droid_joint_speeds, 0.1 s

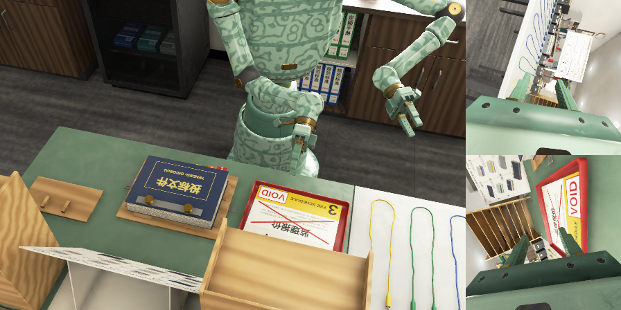R joints 32 -11 -30 83 -26 -88 -6, 618 -105 117, 80 -42 -43, -39 19 -90, 60. L joints 80 60 -117 120 -3 -86 52, 541 301 143, 97 10 -20, 20 1 98, 50. Torso joints 326. Base. Camera 1435 -417 1147, -65 11 -75, 16 99 0

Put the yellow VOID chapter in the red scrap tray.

[-0.05, 0.08, -0.25, 0.29, -0.41, -0.05, 0.09, 0.43, 0.00, 0.00, 0.00, 0.00, 0.00, 0.01, 0.00, 0.55, 0.000, 0.000, 0.000, 0.00]
